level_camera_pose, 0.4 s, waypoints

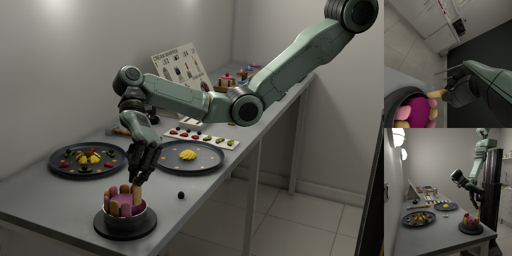R -123 518 981, -25 91 -34, 66 -10 -75, 0, tips 20 45 149, 21 70 150, 8 53 78, -13 51 69. Base. Camera 672, 1 36 93, 100 -3 0
R469629495475591466566490425000t500500500i500500500m500500500r500500500 B500500500

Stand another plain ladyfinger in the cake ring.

R469636496475591466566490425000t501507498i501494498m500499501r500499500
